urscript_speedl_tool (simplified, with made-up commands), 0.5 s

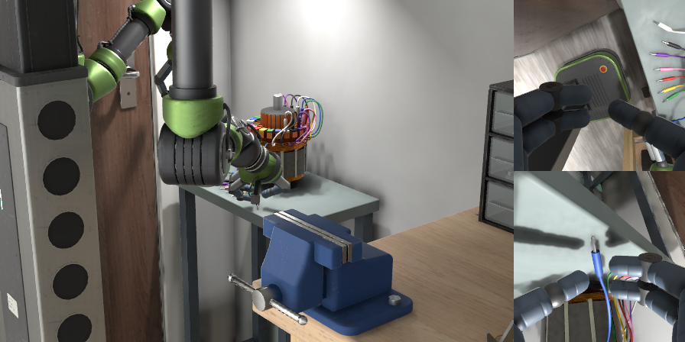R -4 646 1756, -6 76 65, -100 -8 0, 16, tips 0 -17 130, 12 16 130, -12 16 131. L -179 463 1876, -19 98 -4, 97 19 13, 13, tips 0 16 130, 12 -14 131, -12 -14 131. Base. Camera 672, 0 32 95, 100 1 0

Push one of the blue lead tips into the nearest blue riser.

right: speedl(in_tool([-0.001, 0.000, 0.018, 0.00, 0.00, 0.00]), a=5)
right: rq_move(222)
right: set_thumb([0.000, 0.000, 0.000])
right: set_index([0.000, 0.000, 0.000])
right: set_middle([0.000, 0.000, 0.000])
left: speedl(in_tool([0.000, 0.000, 0.000, 0.00, 0.00, 0.00]), a=5)
left: rq_move(228)
left: set_thumb([0.000, 0.000, 0.000])
left: set_index([0.000, 0.000, 0.000])
left: set_middle([0.000, 0.000, 0.000])
set_base([0.000, 0.000, 0.000])
